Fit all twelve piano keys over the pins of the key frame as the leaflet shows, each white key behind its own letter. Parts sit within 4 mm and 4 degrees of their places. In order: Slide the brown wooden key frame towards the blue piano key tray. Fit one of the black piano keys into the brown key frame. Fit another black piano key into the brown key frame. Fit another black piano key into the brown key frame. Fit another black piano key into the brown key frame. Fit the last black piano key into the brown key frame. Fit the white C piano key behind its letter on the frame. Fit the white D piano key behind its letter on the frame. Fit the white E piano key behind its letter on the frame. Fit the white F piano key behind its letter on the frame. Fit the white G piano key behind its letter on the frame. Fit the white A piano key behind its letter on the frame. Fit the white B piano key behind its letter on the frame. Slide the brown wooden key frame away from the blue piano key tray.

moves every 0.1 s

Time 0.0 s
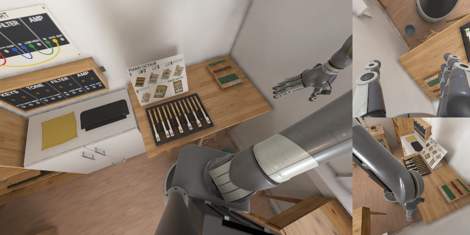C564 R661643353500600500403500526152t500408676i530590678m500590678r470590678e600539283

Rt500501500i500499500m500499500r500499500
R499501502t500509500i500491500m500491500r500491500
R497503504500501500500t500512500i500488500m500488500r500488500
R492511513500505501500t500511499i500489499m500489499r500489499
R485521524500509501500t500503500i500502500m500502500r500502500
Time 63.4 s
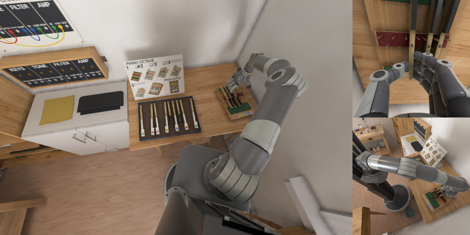C564 R617710419488599506404490473007t500484676i530513678m500514678r470514678e603595330

Rt500503499i500498499m500498499r500498499
Rt500499500i500501500m500501500r500501500
Rt500498500i500502500m500502500r500502500
Rt500497500i500503500m500503500r500504500
Ri500503500m500503500
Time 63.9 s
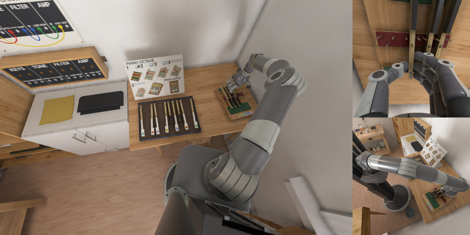C564 R617711419488599506404491473012t500481676i530516679m500516678r470517678e603596330

hold
Ri500503500m500502500
Ri500502500
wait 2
R500494500
R499486500i500499499
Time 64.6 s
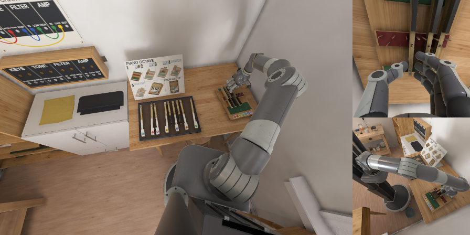C564 R617709419488599506404491473016t500480676i530519679m500519678r470518678e603595329

R495479498500501500500
R488479496e501479492
R475486493
R461495488499501499500
R447499485498502499500
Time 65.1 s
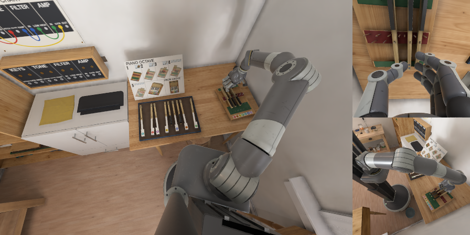C564 R603702415490599506404491475016t500480676i530518678m500519678r470518678e601583327

R440499483498502499500
R438500481499502499500
R438500480499502499500
R437500481498502499500
R437500482
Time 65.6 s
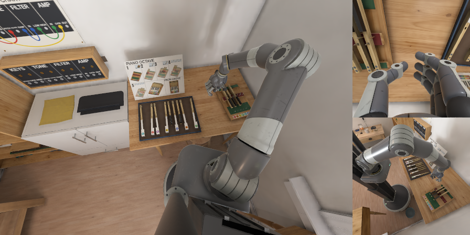C564 R569702405492600504403493479016t500480676i530518678m500519678r470518678e588569328

R436500481498502500500
R437499481498502500500
R437499481498502499500
R437500482498502499500
R437501481
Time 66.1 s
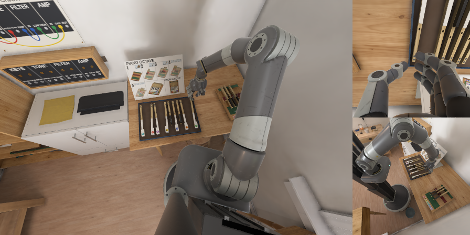C564 R534702395494600502402494483016t500480676i530518678m500519678r470519678e568561332

R439501481499501499500
R442505482498502499500
R447511484
R460519489499501500500
R475523493
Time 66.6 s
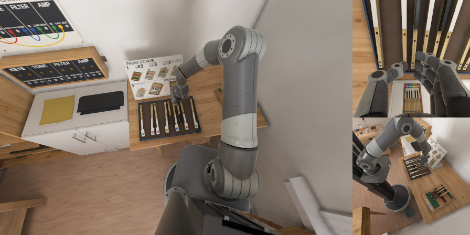C564 R507708387495600500401495485016t500480676i530518678m500519678r470519678e549563335

R488518496
R497510499
R500503500
hold
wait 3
R500501499
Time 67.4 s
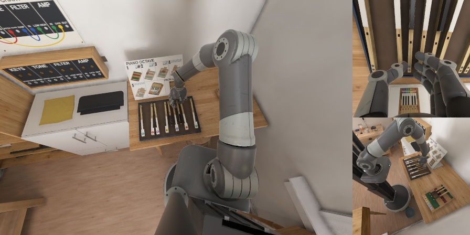C564 R505712386495600500401495485016t500480676i530518678m500519678r470519678e546566337

R500503499
R501505499
R501505499
R500505500
R500505500
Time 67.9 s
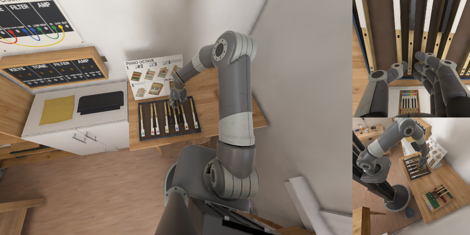C564 R505715386495600500401495485016t500480676i530518678m500519678r470519678e545568338

R500505500
R500505500
R500505499
R501503499
R502501500
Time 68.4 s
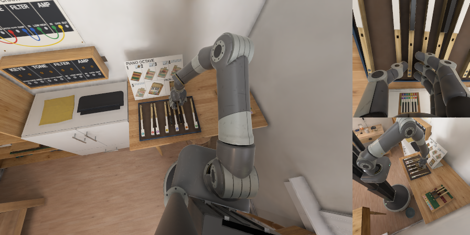C564 R505717386495600500401495485016t500480676i530518678m500519678r470519678e545569339

R504500501
R505500501
R505500501
R504500500t500499500
R502500500
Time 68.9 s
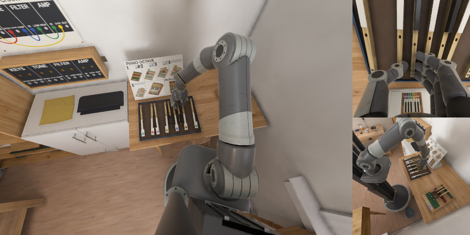C564 R507717386495600500401495485016t500480676i530518678m500519678r470519678e547569339

hold
R499500500
R497501499
R495503499
R496504500
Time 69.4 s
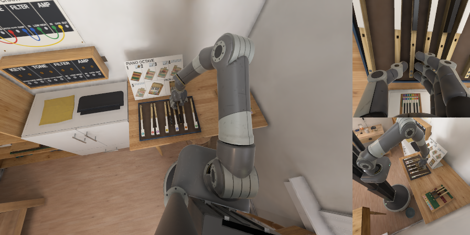C564 R506718386495600500401495485016t500479676i530518678m500519678r470519678e546570339

R498505500
R500505500
R500504499
R500503499
R500503499
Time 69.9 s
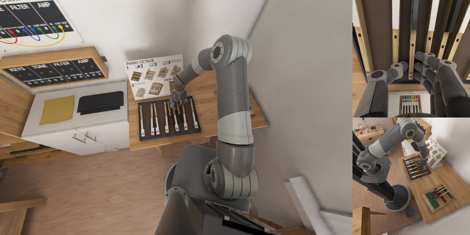C564 R506720386495600500401495485016t500479676i530518678m500518678r470518678e545571340

R500502500i500501501
hold
Rt500503500i500498501m500497500r500496500
Rt500505500i500495500m500495500r500495500
Ri500495500r500494500
Rt500505500i500494500m500495500r500494500
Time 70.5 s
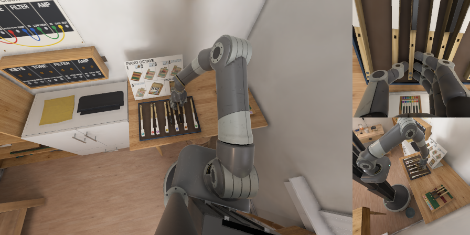C564 R506720386495600500401495485010t500482676i530515678m500515678r470515678e545571340

Rt500501500i500499500m500499500r500499500
Rt500505498i500497499m500498499r500498499
Rt500510496i500495498m500496498r500496498
Rt500513494i500493497m500494497r500493497
hold
Rt500513495i500492497m500493498r500493497
